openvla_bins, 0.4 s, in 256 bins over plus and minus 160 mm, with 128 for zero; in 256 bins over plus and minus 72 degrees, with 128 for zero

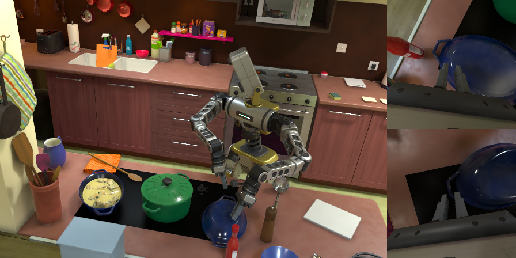R 156 275 1769, 26 94 23, -19 28 -94, 16. L 173 370 1540, -48 87 13, -10 -21 97, 16. Base. Camera 1131, 6 -88 -46

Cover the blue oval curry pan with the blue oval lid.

130 128 128 128 127 129 37 128 128 128 128 128 128 37 128 128 128
